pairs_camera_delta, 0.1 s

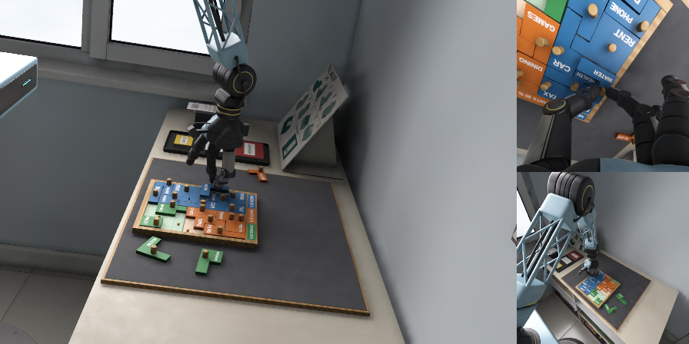R -109 16 1555, -19 88 43, -46 -46 76, 9, tips 0 -17 176, 30 105 171, 0 15 178, -30 105 171. Base. Camera 706, 15 -91 -39

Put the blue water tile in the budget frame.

position x=-2 y=+5 z=+1 rotation rx=+0.0 ry=+0.0 rz=-0.1 grip=-9 thumb thumb_x=+0 thumb_y=+4 thumb_z=-2 index index_x=+0 index_y=+0 index_z=+0 middle middle_x=+0 middle_y=-6 middle_z=-2 ring ring_x=+0 ring_y=+0 ring_z=+0 | base forward=+0 left=+0 turn_left=+0.0
